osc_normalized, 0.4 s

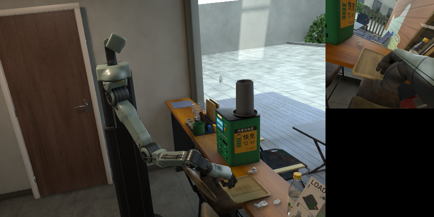R 568 470 56, -18 16 -97, 22 97 12, 32, tips 19 31 149, 31 82 150, 8 82 150, -13 48 80. Base. Camera 1690 29 881, -94 14 -31, 18 98 -11

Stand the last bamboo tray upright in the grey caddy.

[-0.010, -0.031, 0.063, -0.059, 0.390, -0.409, 0.45, 0.000, 0.000, 0.000, 0.000, 0.000, 0.000, 0.000, 0.000, 0.000, 0.000, 0.000, 0.000, 0.000, 0.000, 0.000]
